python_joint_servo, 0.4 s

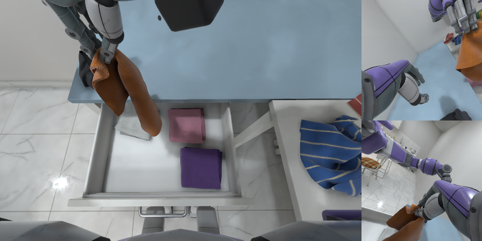R joints 123 28 -76 134 73 -54 39, 327 119 1084, 7 28 -96, 23 93 29, 1, tips 18 35 125, 21 52 126, 4 50 125, -13 47 121. L joints 87 64 -38 95 114 -75 -45, 511 241 1043, 9 -24 -97, -33 91 -26, 31, tips 15 -24 124, 21 -70 125, 4 -70 125, -12 -70 122. Torso joints 398. Base. Head 0 69. Camera 153 0 1251, 36 0 -93, 0 -100 0
right.servo_j([2.145, 0.493, -1.320, 2.330, 1.276, -0.941, 0.678])
right.gripper.move(0.001)
right.move_thumb(0.018, 0.035, 0.125)
right.move_index(0.021, 0.052, 0.126)
right.move_middle(0.004, 0.050, 0.125)
right.move_ring(-0.013, 0.047, 0.121)
left.servo_j([1.510, 1.113, -0.664, 1.660, 1.995, -1.315, -0.782])
left.gripper.move(0.031)
left.move_thumb(0.015, -0.024, 0.124)
left.move_index(0.021, -0.070, 0.125)
left.move_middle(0.004, -0.070, 0.125)
left.move_ring(-0.012, -0.070, 0.122)
torso.move(0.398)
base.move(0.000, 0.000, 0.000)
head.move(-0.001, 1.200)

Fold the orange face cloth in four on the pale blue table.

right.servo_j([2.182, 0.630, -1.249, 2.325, 1.410, -0.939, 0.596])
right.gripper.move(0.000)
right.move_thumb(0.019, 0.072, 0.108)
right.move_index(0.019, 0.030, 0.116)
right.move_middle(0.005, 0.041, 0.120)
left.servo_j([1.513, 1.114, -0.664, 1.661, 1.994, -1.317, -0.780])
left.move_ring(-0.012, -0.069, 0.122)
